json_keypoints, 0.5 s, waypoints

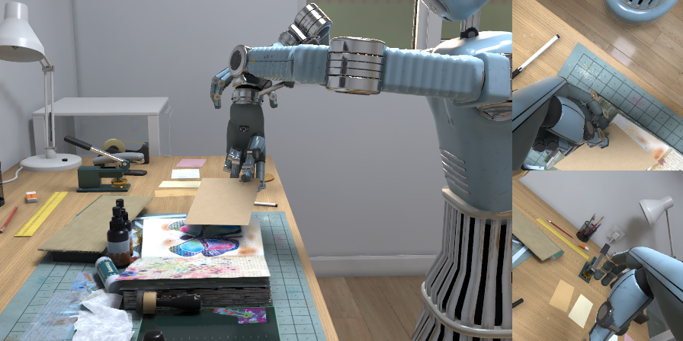R 581 -142 220, 0 0 -100, 100 0 0, 108, tips 16 23 126, 25 155 127, 7 155 127, -11 156 122, -28 156 103. L 591 155 106, 24 90 -37, 10 36 93, 0, tips 16 -80 126, 25 -92 127, 7 -93 126, -9 -62 63, -21 -61 55. Camera 634 1281 406, -5 -97 -24, -100 5 0
{"right": {"points": [581.4, -142.5, 340.0, 517.3, -142.5, 220.1, 645.3, -142.4, 220.0], "thumb": [16.1, 22.8, 126.3], "index": [24.9, 155.3, 127.3], "middle": [6.5, 155.1, 127.3], "ring": [-11.4, 155.8, 122.5], "little": [-28.0, 155.9, 103.0]}, "left": {"points": [562.4, 46.9, 150.4, 591.7, 158.2, 114.9, 589.7, 151.0, 96.4], "thumb": [16.2, -79.6, 125.9], "index": [25.5, -92.0, 126.8], "middle": [7.0, -92.8, 126.5], "ring": [-9.3, -62.0, 63.4], "little": [-21.3, -61.5, 55.2]}}

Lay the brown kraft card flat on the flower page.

{"right": {"points": [581.3, -142.0, 339.9, 517.2, -142.1, 219.9, 645.2, -142.0, 219.8]}, "left": {"points": [612.4, 153.0, 153.2, 626.0, 267.5, 118.3, 625.1, 260.1, 99.5], "thumb": [17.1, -86.3, 123.4], "index": [24.3, -87.8, 125.4], "middle": [6.7, -88.6, 124.9], "ring": [-10.1, -62.9, 59.1], "little": [-21.3, -61.9, 52.0]}}
